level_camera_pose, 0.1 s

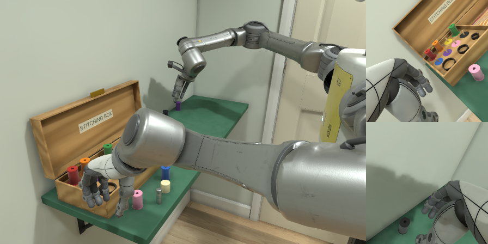R -24 373 1167, -31 95 7, 4 -6 100, 40, tips 14 23 134, 25 79 136, 7 79 135, -11 80 132. L -140 381 453, -10 99 0, 79 8 -60, 38, tips 14 -24 134, 25 -77 135, 7 -78 135, -11 -79 132. Base. Camera 498, 1 39 92, 100 -3 0
R494593542469595507504494600040t500500500i500500500m500500500r500500500 L465595363490599500579508440038t500500500i500500500m500500500r500500500 B500500500

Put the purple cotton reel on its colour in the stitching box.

R496594553471595510510493599039t500501500r500499500 Lm500501500
